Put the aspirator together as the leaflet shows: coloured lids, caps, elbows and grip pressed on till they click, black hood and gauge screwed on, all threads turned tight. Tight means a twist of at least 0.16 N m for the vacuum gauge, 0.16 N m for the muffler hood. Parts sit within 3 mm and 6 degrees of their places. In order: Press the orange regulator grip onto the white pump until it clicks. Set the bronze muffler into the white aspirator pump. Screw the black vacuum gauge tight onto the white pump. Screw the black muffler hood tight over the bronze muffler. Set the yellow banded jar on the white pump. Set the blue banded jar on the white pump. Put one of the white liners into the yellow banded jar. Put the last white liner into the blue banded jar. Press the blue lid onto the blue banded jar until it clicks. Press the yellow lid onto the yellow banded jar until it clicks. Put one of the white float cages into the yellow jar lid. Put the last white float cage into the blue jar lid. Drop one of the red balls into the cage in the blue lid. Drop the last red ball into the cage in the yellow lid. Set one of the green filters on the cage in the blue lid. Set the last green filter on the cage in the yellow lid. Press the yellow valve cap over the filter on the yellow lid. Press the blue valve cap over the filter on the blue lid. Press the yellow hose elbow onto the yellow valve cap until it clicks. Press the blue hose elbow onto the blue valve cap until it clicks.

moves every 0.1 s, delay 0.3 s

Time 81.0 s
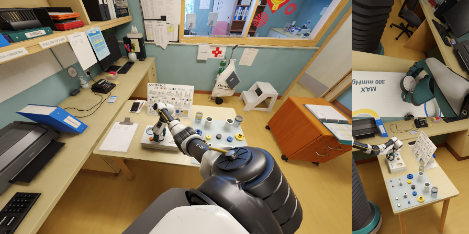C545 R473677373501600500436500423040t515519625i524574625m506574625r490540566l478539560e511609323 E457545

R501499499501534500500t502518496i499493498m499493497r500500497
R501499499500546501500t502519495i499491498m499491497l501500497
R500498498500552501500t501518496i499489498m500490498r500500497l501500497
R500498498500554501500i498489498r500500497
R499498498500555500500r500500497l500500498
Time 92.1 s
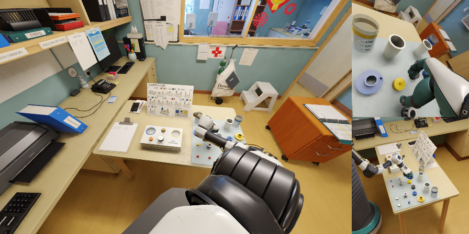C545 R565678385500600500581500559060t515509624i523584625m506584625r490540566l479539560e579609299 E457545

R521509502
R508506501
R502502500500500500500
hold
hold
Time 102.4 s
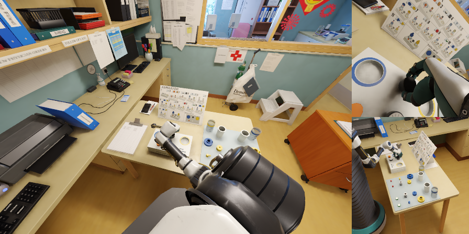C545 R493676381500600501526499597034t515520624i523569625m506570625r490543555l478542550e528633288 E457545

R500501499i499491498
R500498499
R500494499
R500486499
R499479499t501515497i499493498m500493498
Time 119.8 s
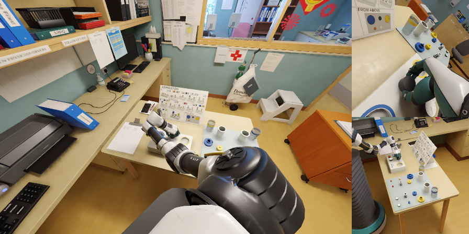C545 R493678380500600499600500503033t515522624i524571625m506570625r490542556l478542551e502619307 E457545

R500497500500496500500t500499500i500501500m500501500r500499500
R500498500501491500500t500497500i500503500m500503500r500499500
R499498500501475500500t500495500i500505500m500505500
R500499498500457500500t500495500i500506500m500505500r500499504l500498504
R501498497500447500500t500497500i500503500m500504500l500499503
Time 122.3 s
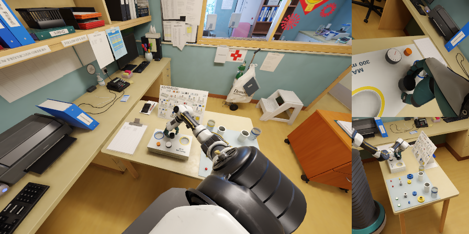C545 R493678381500600501406501465046t515516624i524577625m506578625r490540566l479539560e542616316 E457545

hold
R501497497500499499500
hold
hold
hold
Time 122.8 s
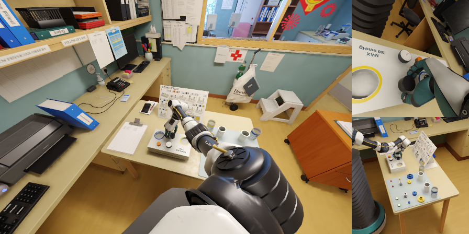C545 R493678381499600500429499430046t515516624i524577625m506578625r490540566l479539560e524608326 E457545

hold
R500498498
hold
R501498497
hold
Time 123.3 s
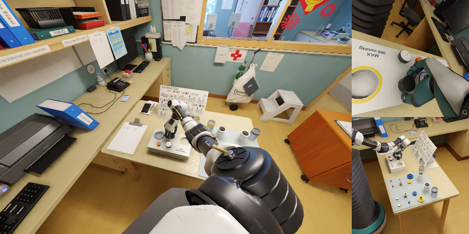C545 R493677381500600500429500430046t515516624i524577625m506578625r490540566l479539560e524608326 E457545

hold
hold
R500498499500502500500t500505500i500495500m500495500
R500498498500504500500
R500498498500505500500t500505500i500495500m500495500
R500498498500506500500t500504500i500495500m500495500
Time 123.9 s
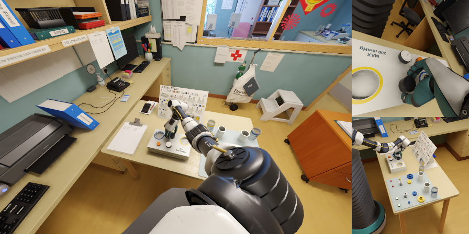C545 R493678380500600500429500430046t515516624i524577625m506578625r490540566l479539560e524608326 E457545

R500498498500512500500t501499500i500499500m500495500
R500498498500520500500t501500500m501500500
R501499499501534500500t502508499i499497499m500498499r500500499l500500499
R501499499501546500500t502517497i499493499m500495498r500500497l501500497
R500498498500552501500t502522495i499490498m499491497
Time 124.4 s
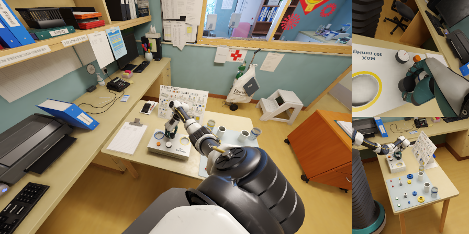C545 R493678380500600500419500441037t514519625i524572626m506571626r490540566l479539560e528611324 E457545

R500498498500551501500t502519495m500490497r500500497
R499498498500549501500t503520495i499488497m500489496r500500497l501500497
R499498498501548500500t503519495
R498498498501548500500r500500497
R498498498501547500500t504519495r500500497l500500498
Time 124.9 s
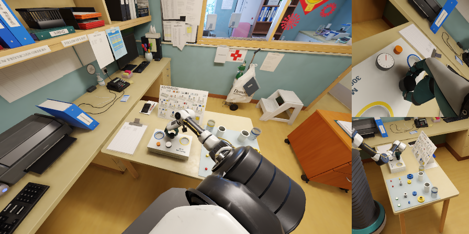C545 R493678380500600499401501516033t514523624i524571625m506572625r490540563l479539557e550619310 E457545

R499498499501548500500
R499498499501551500500r499501497l500501498
R499498499500554500500
R499498499500556499500
R499498499500558499500t505520495m499489497r500501499l500501499
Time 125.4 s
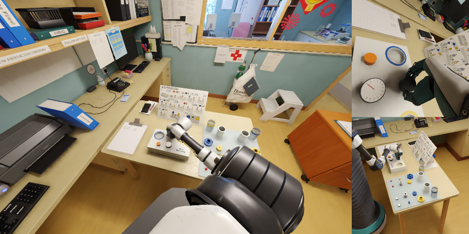C545 R493678380500600499445500584033t514523624i525571625m506571625r491540559l479539553e551627294 E457545

R499498499500559498500
R499498499500559498500
R499498499500560498500t503520495m500490497r500501499l500501499
R499498499500560499500
R499498499500560499500
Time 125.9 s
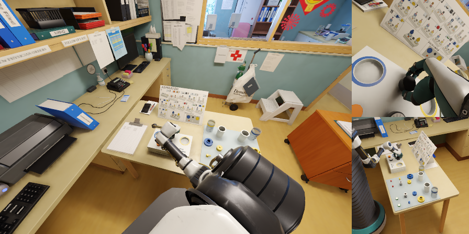C545 R493678381499600499539501592033t515523624i525571625m506570625r490541557l479541551e529633288 E457545

R499498499499560499500
R499498499499547499500
R500497499499525499500
hold
hold
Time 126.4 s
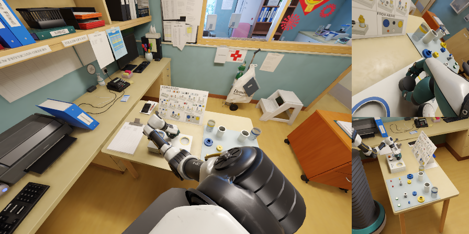C545 R493678381499600500599501516033t515522624i525571625m506570625r490542556l478542551e506624302 E457545

hold
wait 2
R500498500
hold
hold
Rt502515497i498492499m500493498r500501500
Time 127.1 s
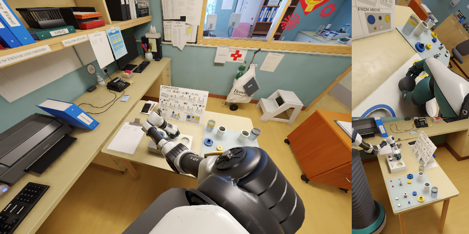C545 R493678380500600500600500503033t515522624i525570625m506570625r490542556l478542551e502619307 E457545

R500498500501499500500t501505499i499497499m500497499
R500498499501497500500t500499500i500501500m500501500r500499500
R500498499500491500500t500497500i501503500m500503500r500499500
R500498499500474500500t500496500i501505500m500505500
R500498499500457500500t500495500i500506500m500506500r500499504l500499503
R501499497500447500500t501497500i499504500
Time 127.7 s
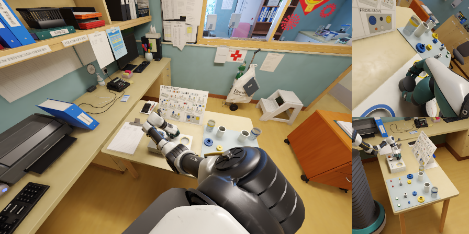C545 R493678381500600500600500506036t514520624i524572625m506572625r490542556l478542551e502619307 E457545

R500498498501445500500m500502500r500499507l501498506
R500498498501445500500r500499505l500499503
R500498499501445500500r500500504
R500499499500445500500l500500502
R500499499500444501500r500500502
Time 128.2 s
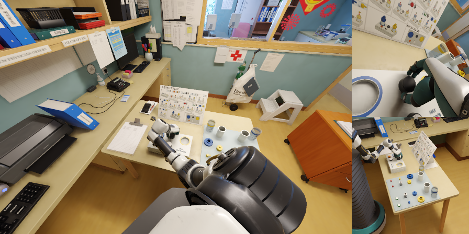C545 R493678381500600499567500574047t515516624i524577625m506578625r490541562l479540555e515630294 E457545

R499498499500444501500
R500498499500445501500l500500502
R499498499500447501500
R499499499500449501500
R499499499500451501500
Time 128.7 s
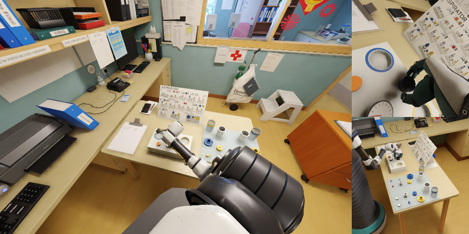C545 R493678381501600499487501599047t515516624i524577625m506578625r491540565l478540558e539632288 E457545

R500498499499453501500
R500498500499454501500
R499498500499453501500
R499498500499452501500
R499497499499450501500
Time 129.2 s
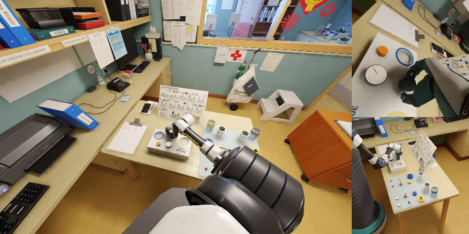C545 R493678381501600501411501546047t515516624i524577625m506578625r491540566l478540559e554623300 E457545

R500498500499449500500
R499498499499452500500
R498497498499455500500
R499497497498464500500
R499496497498480499500
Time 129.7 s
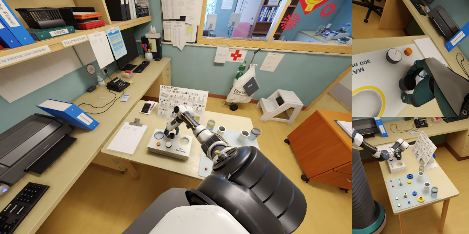C545 R493678381500600501407501464047t515516624i524577625m506578625r491540566l478540559e542616316 E457545

R500497497499493499500
hold
R501498497
hold
hold
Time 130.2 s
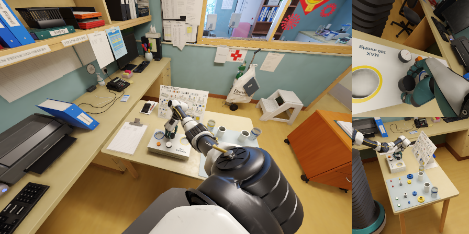C545 R493678381500600500429500430047t515516624i524577625m506578625r491540566l478540559e524608326 E457545

hold
hold
hold
R500497497
hold
hold
